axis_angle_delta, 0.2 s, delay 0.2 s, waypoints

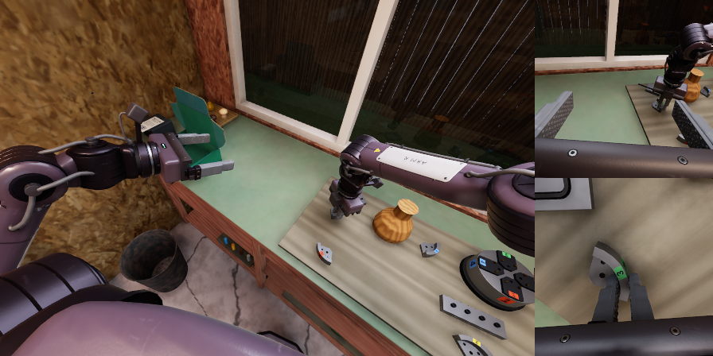R 577 -50 35, -1 0 -100, -80 -60 0, 11. L 421 272 337, 79 -53 -31, -55 -84 4, 110. Base. Camera 129 31 639, 63 25 -74, 37 -93 0

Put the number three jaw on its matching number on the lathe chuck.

right position: 0.0 -0.1 2.4; rotation: -0.31 -0.39 0.87 0.8; gripper: 0.0
left position: 0.0 0.0 0.0; rotation: 0.66 -0.75 -0.07 0.1
base: 0.0 0.0 0.0
